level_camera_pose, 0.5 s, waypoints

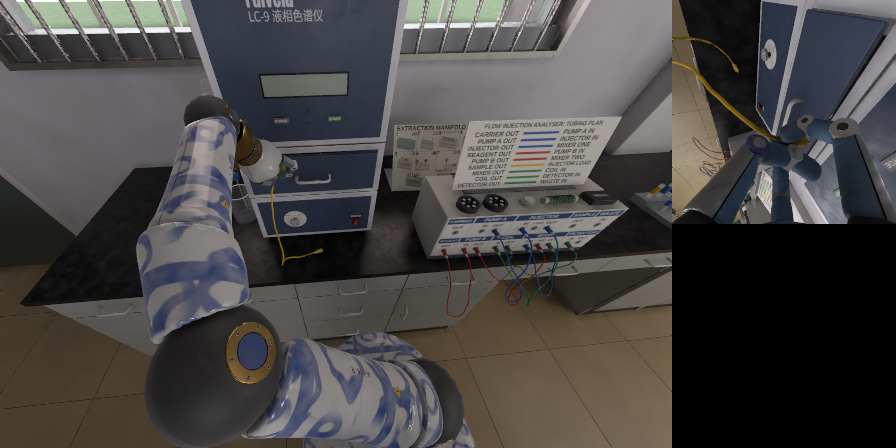R -142 358 496, 17 80 57, 24 -60 77, 13, tips 0 28 103, 8 0 127, -8 0 127. Base. Head -5 47. Camera 747, 0 73 68, 100 0 0
R464589374517580557524440577013t500500500i500500500m500500500 B500500500 E500500

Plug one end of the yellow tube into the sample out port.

R454556380480569570482427566012i484500488m516500488
